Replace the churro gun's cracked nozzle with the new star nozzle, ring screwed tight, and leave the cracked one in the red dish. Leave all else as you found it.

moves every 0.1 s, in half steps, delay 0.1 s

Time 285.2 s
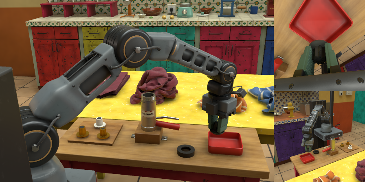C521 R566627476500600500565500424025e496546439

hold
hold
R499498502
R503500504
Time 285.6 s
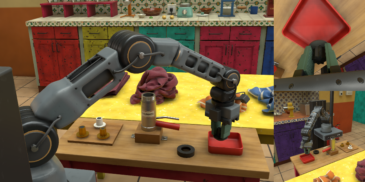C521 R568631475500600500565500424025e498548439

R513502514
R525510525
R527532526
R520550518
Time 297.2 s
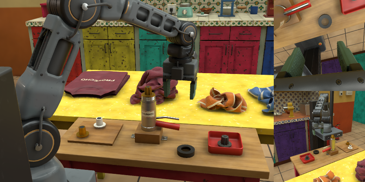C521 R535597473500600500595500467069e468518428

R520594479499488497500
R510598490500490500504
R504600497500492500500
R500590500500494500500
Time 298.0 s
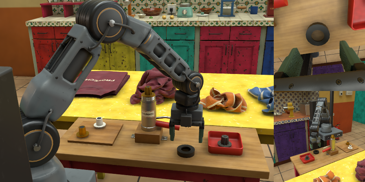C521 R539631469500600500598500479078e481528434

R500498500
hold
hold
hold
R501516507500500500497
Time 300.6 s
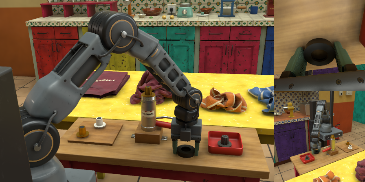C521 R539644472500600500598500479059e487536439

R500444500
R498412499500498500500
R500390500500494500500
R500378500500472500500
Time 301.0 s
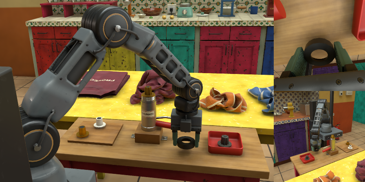C521 R539633472500600500598500479058e483530436

R496378503498448499500
R491378509498430499500
R481382519500418500500
R460398535499410502500
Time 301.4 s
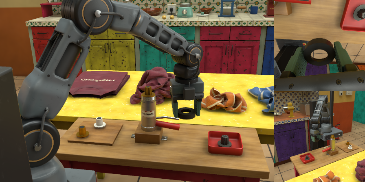C521 R539610472501600500600499506058e473522430

R443414555497402501500
R428442570498402499500
R418466578500404500500
R415490581500406500500
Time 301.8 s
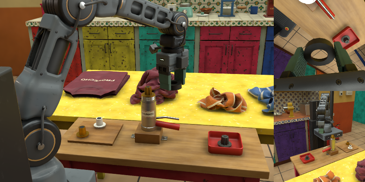C521 R527588484501600500566500575058e464518430

R422510576500408500500
R450542550500414500500
R475566525502426501500
R492564510501456503500
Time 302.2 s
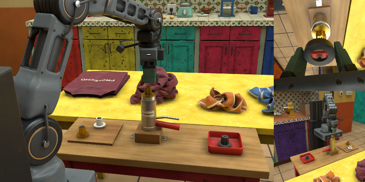C521 R512588498501600500511500599058e460518435

R499546502500486500500
R500524500500498500500
hold
hold
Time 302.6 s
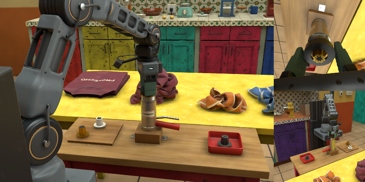C521 R510600500500600500483500599058e461520437

R501504498
R503506499
R503508499
R500506500
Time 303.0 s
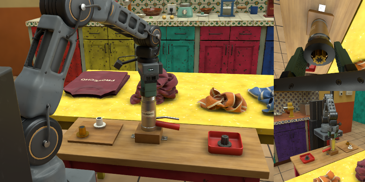C521 R510601500500600500483500599058e462520438

R500508500
R500506500
hold
R500502500
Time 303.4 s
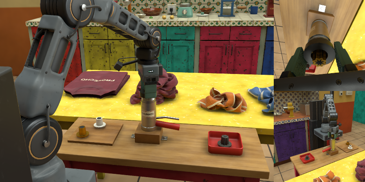C521 R510602500500600500483500599058e462520438

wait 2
R500502500500544500500
R500502500500588500500
R500502500500606500500
R500502500500606500500
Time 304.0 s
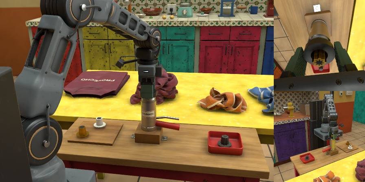C521 R510602500500600500525500597058e462520438

R500502500500606500500
R502502501502606501500
R502502501502608501500
R502502501500608500500
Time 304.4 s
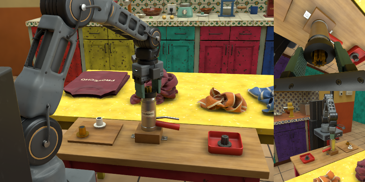C521 R510602500500600500587500550058e462520438

R502502501500608500500
R502502501502606501500
R502502501502606501500
R502502501502608501500
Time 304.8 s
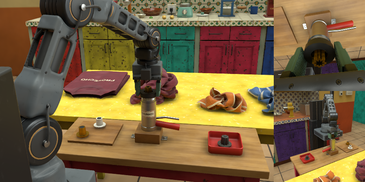C521 R510602500501600500596499472058e462520438

R502502501502606501500
R502502501502606501500
R502502501502608501500
R502502501502606501500
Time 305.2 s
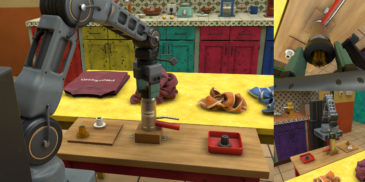C521 R510603500501600499556499417058e462520438

R502502501504606502500
R503502499504606502500
R503502499504606502500
R503502499503608499500
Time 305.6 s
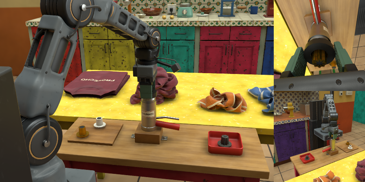C521 R510603500500600499479499402059e462520438

R503502499503606499500
R503502499503608499500
R503502499503608499500
R503502499501600498500
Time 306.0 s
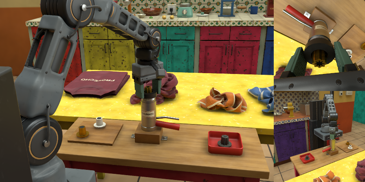C521 R510603500500600500410499456058e462520438

R503502499501562498500
hold
hold
hold
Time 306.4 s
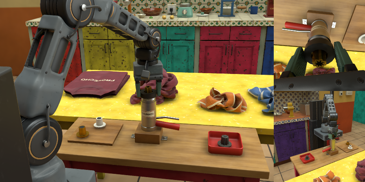C521 R510603500500600500400500492058e462520438

R500500500500500500500
hold
hold
hold
R500500500500500500510
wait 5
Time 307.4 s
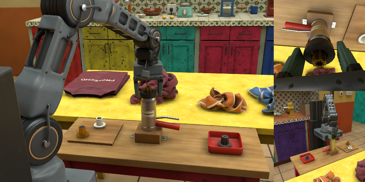C521 R510603500500600500400500492068e462520438

R501500498500482500500
R503502499499442497500
R503502499499408497500
R500500500500396500500
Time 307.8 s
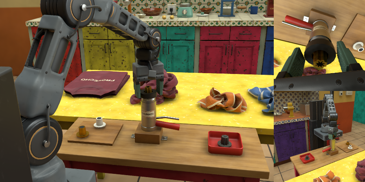C521 R510603500501600500407501464068e462520438

R498500499500396500500
R500500500500394500500
R500500500498394499500
R500500500498392499500
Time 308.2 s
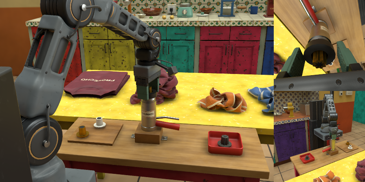C521 R510603500500600500460500408068e462520438

R500500500500392500500
R500500500500394500500
R500500500501394498500
R500500500501392498500
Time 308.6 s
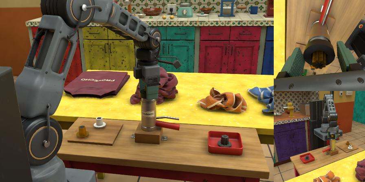C521 R510603500500600500528500404068e462520438

R500498500498394499500
R500500500498394499500
R500500500500392500500
R500500500500392500500
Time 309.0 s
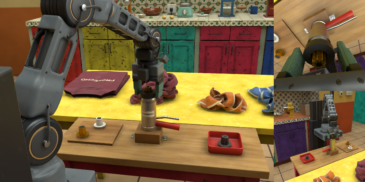C521 R510603500500600500593500463068e462520438

R500500500498394499500
R500500500499394497500
R500500500501394498500
R500498500500396500500
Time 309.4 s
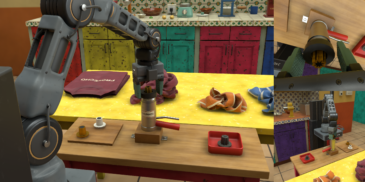C521 R510603500501600500591499542068e462520438

R500500500498394499500
R500500500498392499500
R498500499500394500500
R500500500500396500500
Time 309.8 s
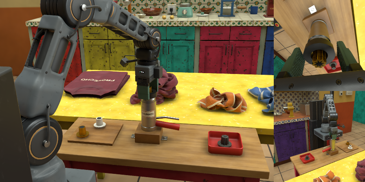C521 R510603500500600500534500594068e462520438

R500500500501412498500
R500500500500450500500
hold
hold
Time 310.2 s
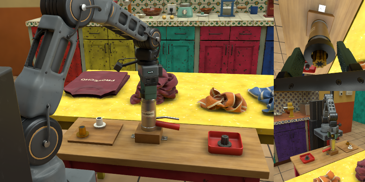C521 R510603500500600500483500599068e462520438

R500500500500500500478
hold
hold
hold
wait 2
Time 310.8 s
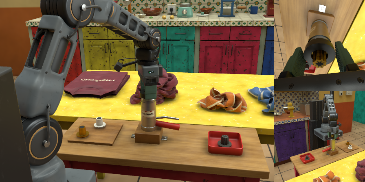C521 R510603500500600500483500599059e462520438

hold
hold
R500500500500518500500
R500500500500558500500
R500500500500590500500
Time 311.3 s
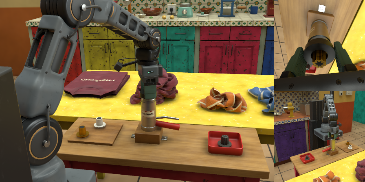C521 R510603500500600500488500599058e462520438

R500500500500604500500
R500500500500608500500
R500500500502606501500
R500500500502606501500
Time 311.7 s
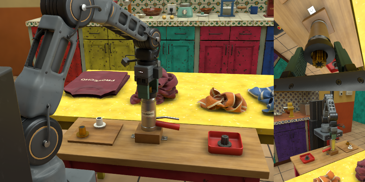C521 R510603500500600500557500582058e462520438

R500500500502608501500
R500500500500606500500
R500500500500608500500
R500500500502608501500
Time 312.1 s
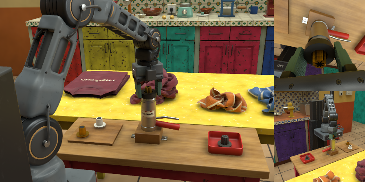C521 R510603500501600500599500516058e462520438

R500500500502606501500
R500500500501606503500
R500500500501606503500
R500500500502606501500
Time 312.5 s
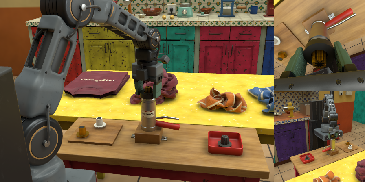C521 R510603500501600499580499440058e462520438

R500500500502606501500
R500500500504606502500
R502500501504606502500
R502500501504606502500
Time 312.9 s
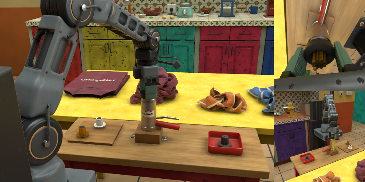C521 R510603500501600499513499401058e462520438

R502500501503608499500
R502500501503608499500
R500500500503606499500
R500500500503606499500
